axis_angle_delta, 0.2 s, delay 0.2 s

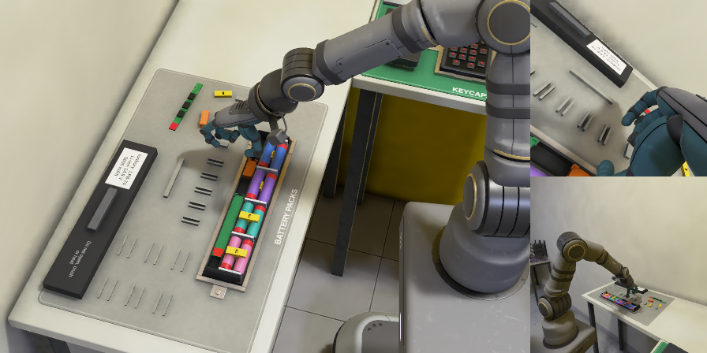R 467 -136 45, 1 11 -99, 97 -25 -2, 28, tips 13 11 90, 13 67 91, 5 36 62. Base. Camera 339 671 1049, 5 -60 -80, -99 -11 1

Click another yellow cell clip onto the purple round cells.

position: 1.7 -10.1 -0.6; rotation: -0.86 0.09 -0.50 5.9; gripper: 2.8; thumb: -0.1 0.0 0.0; index: 0.0 0.0 -0.1; middle: 0.0 0.0 0.0
base: 0.0 0.0 0.0
